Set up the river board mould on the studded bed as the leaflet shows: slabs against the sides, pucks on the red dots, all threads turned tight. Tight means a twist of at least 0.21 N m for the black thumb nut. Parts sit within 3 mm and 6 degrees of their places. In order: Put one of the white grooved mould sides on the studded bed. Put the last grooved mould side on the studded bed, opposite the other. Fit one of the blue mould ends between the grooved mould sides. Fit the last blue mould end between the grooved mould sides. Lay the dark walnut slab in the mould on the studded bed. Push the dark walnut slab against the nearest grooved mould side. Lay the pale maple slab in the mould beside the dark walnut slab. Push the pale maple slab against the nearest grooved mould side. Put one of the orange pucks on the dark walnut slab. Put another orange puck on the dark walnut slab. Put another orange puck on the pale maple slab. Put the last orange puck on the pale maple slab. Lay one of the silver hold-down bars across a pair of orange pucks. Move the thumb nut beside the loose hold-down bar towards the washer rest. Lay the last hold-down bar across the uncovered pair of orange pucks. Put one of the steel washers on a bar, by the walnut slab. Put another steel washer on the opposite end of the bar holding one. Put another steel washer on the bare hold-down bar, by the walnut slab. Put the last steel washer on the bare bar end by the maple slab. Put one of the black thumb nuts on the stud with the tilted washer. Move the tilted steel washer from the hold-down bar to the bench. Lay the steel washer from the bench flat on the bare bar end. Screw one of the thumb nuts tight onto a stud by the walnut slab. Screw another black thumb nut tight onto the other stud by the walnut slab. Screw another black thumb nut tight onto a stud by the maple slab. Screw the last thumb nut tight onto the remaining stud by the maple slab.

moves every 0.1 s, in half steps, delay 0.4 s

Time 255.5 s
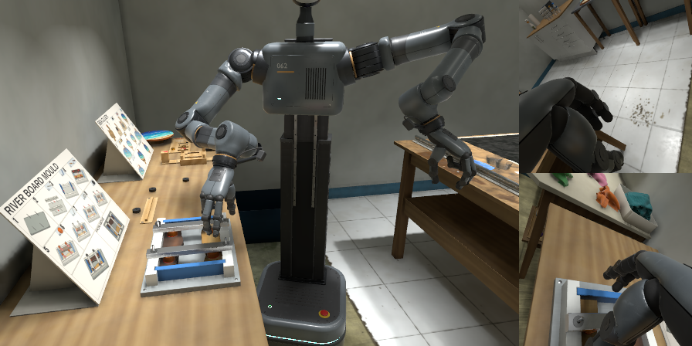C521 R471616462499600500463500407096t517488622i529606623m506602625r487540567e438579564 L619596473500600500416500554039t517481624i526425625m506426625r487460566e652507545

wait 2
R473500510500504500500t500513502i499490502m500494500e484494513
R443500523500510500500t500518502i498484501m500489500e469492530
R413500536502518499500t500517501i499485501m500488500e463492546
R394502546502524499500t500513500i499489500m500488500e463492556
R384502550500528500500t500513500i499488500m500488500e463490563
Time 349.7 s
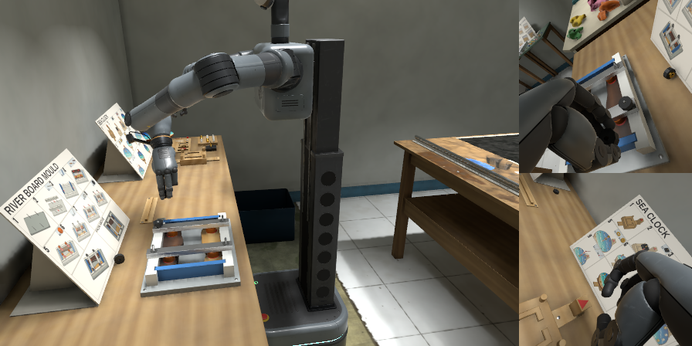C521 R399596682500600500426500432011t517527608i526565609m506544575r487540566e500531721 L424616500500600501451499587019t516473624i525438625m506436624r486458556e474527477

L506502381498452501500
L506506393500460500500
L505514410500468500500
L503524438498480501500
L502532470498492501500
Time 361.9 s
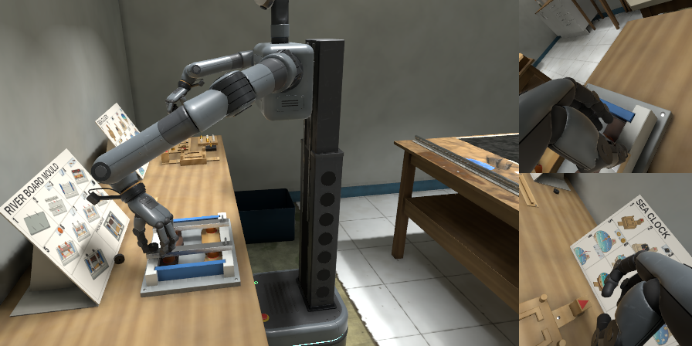C521 R399596682500600500426500432011t517527608i526565609m506544575r487540566e500531721 L431629451499600500407499536037t522481624i526427625m506427624r487460567e481537474

Lt499496500
R499500498 L507500503t501494500
L515500512
L523500513t502493500
L529500507t502492500
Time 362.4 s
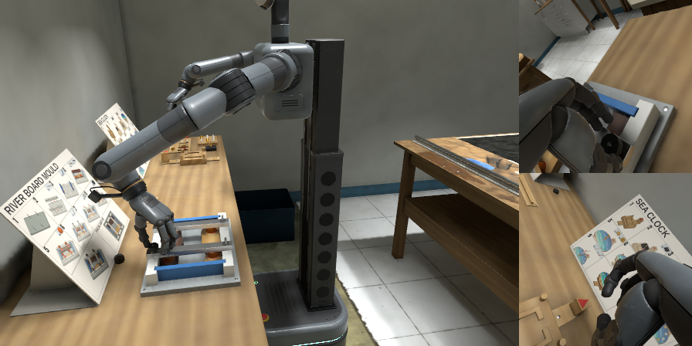C521 R399596682500600500426500433011t517527608i526565609m506544575r487540566e500531721 L431629452499600500407499536041t513485623i526427625m506427624r487460567e481536474

R503498501 L528500496t502491499
L527500487t503490499
L521500477t504490499
L511500466t506491499
L498502465
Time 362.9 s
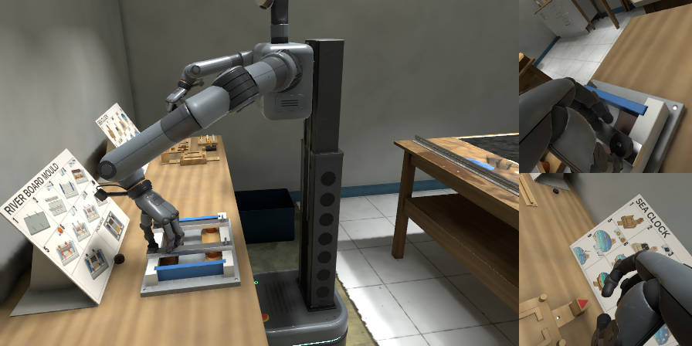C521 R399596682500600500426500433011t517527608i526565609m506544575r487540566e500531721 L435629455499600500407499537040t514484624i526427625m506427624r487460567e485534471

L484502472t505500500
L476500485t500505501
R499500503 L472498497t498506501
R502500503 L474498508t498505501
L475500517t498507501
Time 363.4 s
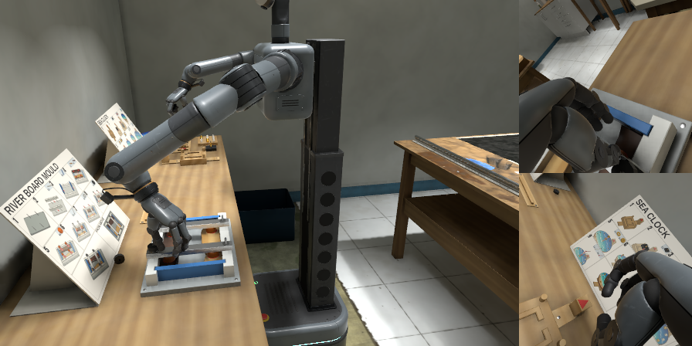C521 R399596682500600500426500432011t517527608i526565609m506544575r487540566e500531721 L439629448499600500407499536029t518473622i526427625m506427624r487460567e486535471

L480500525t496509501
L489500531t495509501
L500500533t493509501
L513500534t491507500
L524498522t492501499
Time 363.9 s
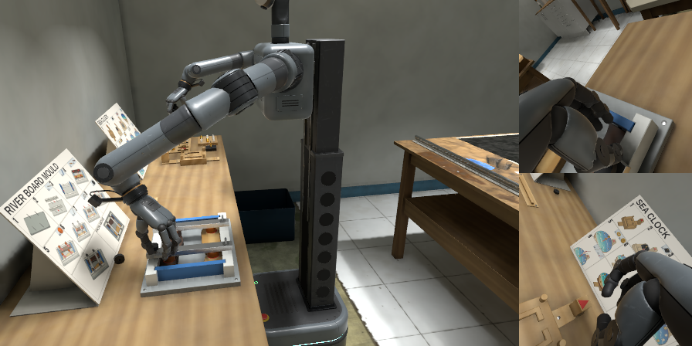C521 R399596682500600500426500432011t517527608i526565609m506544575r487540566e500531721 L432629448500600500407500536030t520474623i526427625m506427624r487460567e482537473

R502498499 L530500509t496497499
L528502496t501496500
R498500497 L524502486t503494500
L519500478t504494500
L512500468t506492500
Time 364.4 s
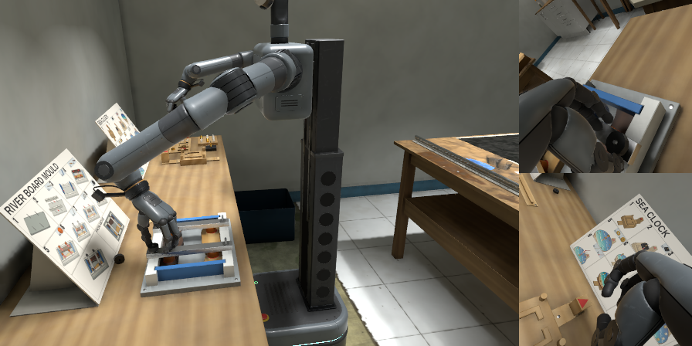C521 R399596683500600500426500433011t517527608i526565609m506544575r487540566e501531721 L434629455499600500407500536041t513485624i526427625m506427624r487460567e484535472

L500500464t508492500
L487502466t510494500
L471504481t508500500
R497500499 L468502495t502502500
L472498509t500503501
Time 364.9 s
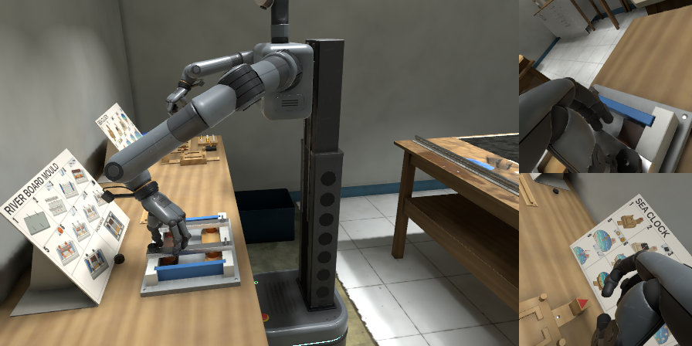C521 R399596683500600499426500433011t517527608i526565609m506544575r487540566e500531721 L439629451500600500407500537035t511479623i526427625m506427624r487460567e487534471

L479496516t498504501
R504500502 L484498523t496506501
L490500528t495506500
L501500531t493506500
L512500533t491505500
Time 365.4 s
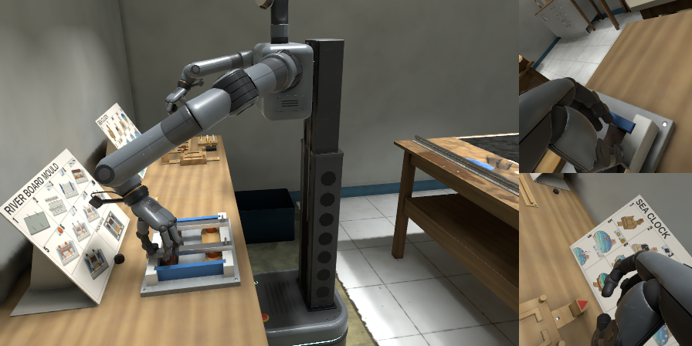C521 R398596682500600500426500432011t517527608i526565609m506544575r487540566e500531721 L433630448500600500407500536031t522475623i526427625m506427624r487460567e482537473

R501500502 L524498522t491500500
R503498501 L531498511t493496499
L529500497t497495499
L524502486t500494500
R498500497 L521502477t502495500
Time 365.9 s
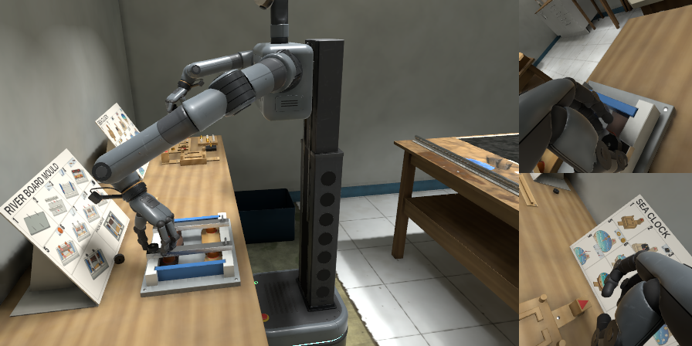C521 R399596682500600500426500433011t517527608i526565609m506544575r487540566e500531721 L432630454499600500407499536042t517486624i526427625m506427624r487460567e483536473

L513500470t505494500
R500500500 L502500467t507493500
L485502469t509494500
L471504478t509499501
R497500499 L467502493t505503501
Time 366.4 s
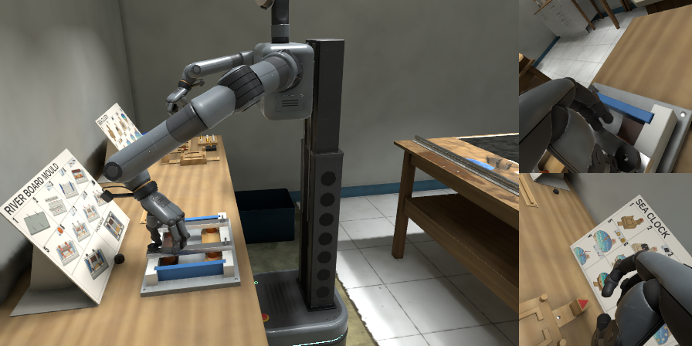C521 R399596682500600500426500433011t517527608i526565609m506544575r487540566e500531721 L439630452499600500407499537039t509483623i526427625m506427624r487460567e488534471

L471500507t502504501
L476498518t500506501
R502500503 L482498524t498506500
L483500528
L483498528t494510501
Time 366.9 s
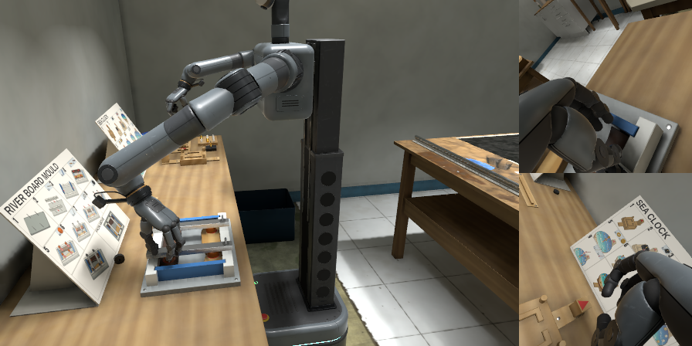C521 R399596682500600500426500432011t517527608i526565609m506544575r487540566e500531721 L434630447500600500407500536030t520474623i526427625m506427624r487460567e483537473

L481498529t492512501
L485498524t491511501
Lt496502500
R501498497 L502498499t500497500
R501498494
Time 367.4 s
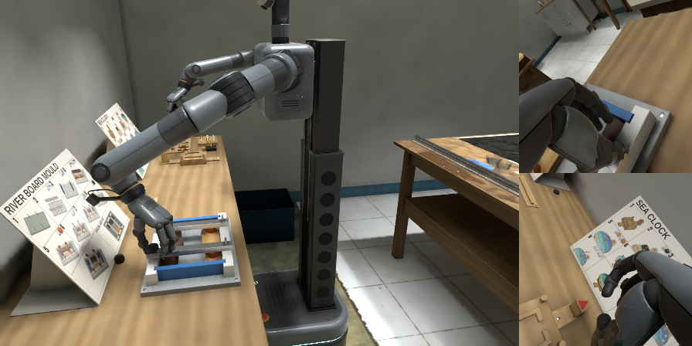C521 R399595682500600500426500432011t517527608i526565609m506544575r487540566e500532721 L430630451499600500406499535034t522478624i526427625m506427624r487460567e480538474

R499498496 L502502496t501497500
L502500499
Lt500496500i500504500m500502501
Lt500494500i499506500m500504501
R503500501 L500500500t500494500i499507500m500505500
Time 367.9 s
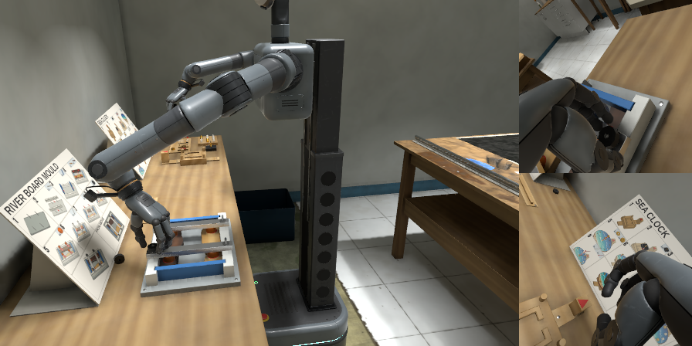C521 R399596682500600500426500433011t517527608i526565609m506544575r487540566e500531721 L428629453499600500407499536037t516481624i526427625m506427624r487460567e479538475

Lt500495500i499507500m500506500
R500500500 Lt501500500i499507500m500506500
Li499507500m500505500
Li500502499m500506499
Lm500506500
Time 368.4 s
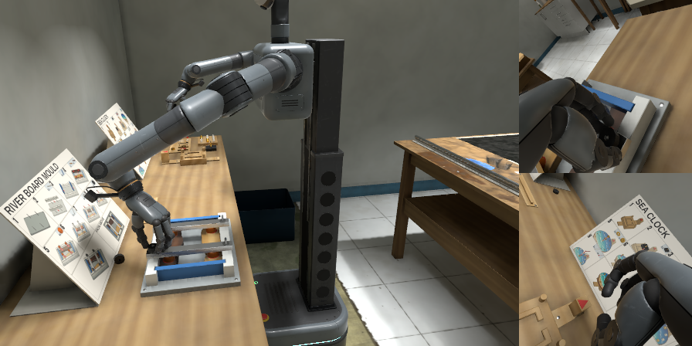C521 R399596682500600500426500432011t517527608i526565609m506544575r487540566e500532721 L429629453499600500407500536026t516475624i525434625m506432625r487460567e479538475

Lt500496500i500505499m500501500
L498500501t501482496i499512497m500506497r500500499
Lt503469489i498518494m500512493r500500497
Lt504465486i498520492m500515492
L498500501500502500500t505467487i498521492r500500497
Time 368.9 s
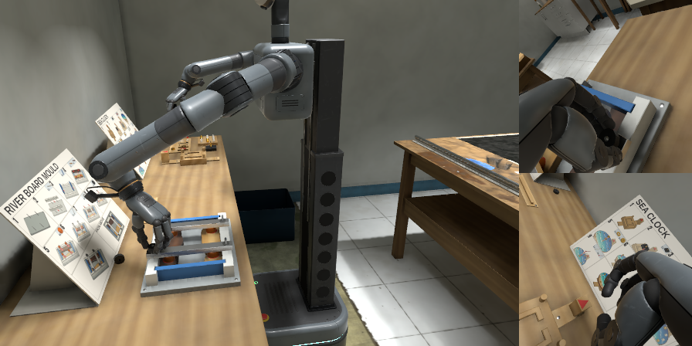C521 R399596682500600500426500432011t517527608i526565609m506544575r487540566e500532721 L429629453500600500407500536022t517477624i525437625m506439625r487460567e479538475

L500500500500508500500r500500497
L500500500500516500500t505472490i498519493m500513494r500500497
L500500500500526500500t505470488i498520492r500500497
L498500501500532500500r500500497
L498500501500536500500i498521492
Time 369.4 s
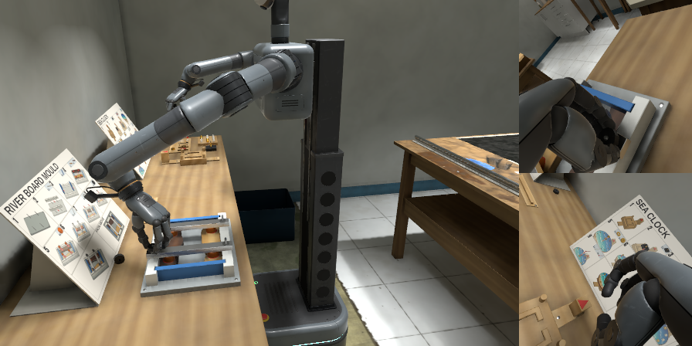C521 R399596682500600500426500432011t517527608i526565609m506544575r487540566e500532721 L429629453500600500407500538018t516473623i525438626m506439624r487460563e479538475

L500500500500538500500t502469488m500513493r500499498
L500498500500538500500t501466486i498523490m500515492
L497498499500536500500t501463483i498526489m500516491r500499499
L497500499500536500500t501462483r500499499
L500498500499536503500m500517491r500499499
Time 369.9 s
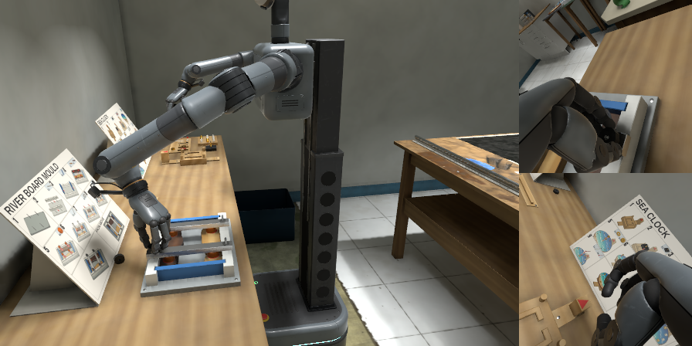C521 R399596682500600500426500432011t517527608i526565609m506544575r487540566e500532721 L429629453500600500421500562017t519472623i525438626m506440624r487460559e483534473

L500498500501538502500r500499499
L498498501500538500500
L498498501500536500500
L498498501500534500500
L500498500500528500500e514486496
